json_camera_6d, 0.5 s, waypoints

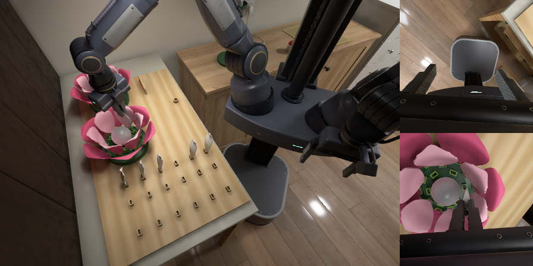R -264 -72 678, 4 52 85, 55 -72 41, 5. L 337 87 540, -1 59 81, -92 -32 22, 100. Base. Camera 684, 2 -59 -80
{"right": {"position": [-0.264, -0.072, 0.678], "rotation": [-0.833, -0.454, 0.316, 0.552, -0.724, 0.414], "gripper": 0.005}, "left": {"position": [0.337, 0.087, 0.540], "rotation": [-0.385, 0.741, -0.550, -0.923, -0.317, 0.218], "gripper": 0.100}, "base": [0.000, 0.000, 0.000]}

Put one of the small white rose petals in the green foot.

{"right": {"position": [-0.264, -0.066, 0.686], "rotation": [-0.834, -0.453, 0.313, 0.550, -0.723, 0.418], "gripper": 0.006}, "left": {"position": [0.337, 0.087, 0.540], "rotation": [-0.385, 0.741, -0.550, -0.923, -0.318, 0.218], "gripper": 0.100}, "base": [0.000, 0.000, 0.000]}
